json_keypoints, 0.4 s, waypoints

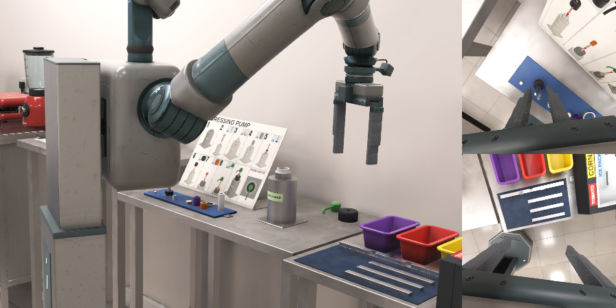R 479 -312 318, 0 0 -100, 0 -100 0, 128. L 322 590 84, 0 0 -100, 92 -38 0, 34. Base. Camera -384 -1582 602, 39 90 -19, 92 -39 3
{"right": {"points": [479.1, -311.6, 438.5, 478.8, -237.6, 318.5, 478.8, -385.6, 318.5]}, "left": {"points": [322.0, 590.1, 204.4, 346.7, 579.3, 84.4, 296.5, 600.2, 84.5]}, "base": [0.0, 0.0, 0.000]}

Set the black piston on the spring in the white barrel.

{"right": {"points": [479.2, -311.7, 438.3, 479.0, -237.6, 318.3, 479.0, -385.6, 318.3]}, "left": {"points": [322.2, 589.8, 200.6, 347.2, 579.3, 80.6, 297.0, 600.2, 80.6]}, "base": [0.1, -0.2, 0.000]}
